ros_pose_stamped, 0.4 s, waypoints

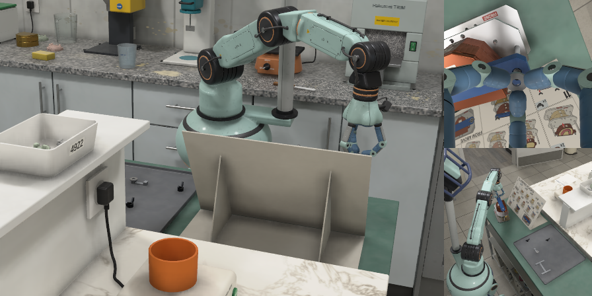R 423 507 170, 0 0 -100, 89 45 0, 16, tips 0 -17 132, 13 8 132, -13 7 132. Base. Camera 1974 621 741, -90 -27 -35, -30 95 3
pose: {position: {x: 0.4228, y: 0.5068, z: 0.1699}, orientation: {x: -0.524, y: -0.852, z: 0.001, w: 0.002}}
gripper: {position: 0.0156}
thumb: {thumb_x: 0.0000, thumb_y: -0.0171, thumb_z: 0.1325}
index: {index_x: 0.0132, index_y: 0.0076, index_z: 0.1324}
middle: {middle_x: -0.0133, middle_y: 0.0074, middle_z: 0.1321}
base: {forward: 0.0000, left: 0.0000, turn_left: 0.000}

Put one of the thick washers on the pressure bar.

pose: {position: {x: 0.4234, y: 0.5065, z: 0.1678}, orientation: {x: -0.524, y: -0.852, z: -0.003, w: 0.004}}
gripper: {position: 0.0009}
thumb: {thumb_x: 0.0000, thumb_y: -0.0147, thumb_z: 0.1302}
index: {index_x: 0.0097, index_y: 0.0058, index_z: 0.1294}
middle: {middle_x: -0.0103, middle_y: 0.0034, middle_z: 0.1301}
base: {forward: 0.0000, left: -0.0001, turn_left: 0.000}
